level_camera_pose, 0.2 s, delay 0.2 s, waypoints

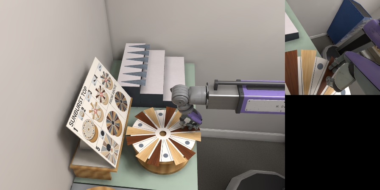R 161 960 782, -28 96 -6, 93 29 21, 21, tips 15 30 122, 24 65 123, 6 65 123, -8 31 78, -18 32 71. Base. Camera 1109, -3 69 72, 100 4 0
R540740446472596494593529521021t500500500i500500500m500500500r500500500l500500500 B500500500

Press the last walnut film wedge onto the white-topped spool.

R538737450472596494593529522024t500499500i500502500m500503500l500500501
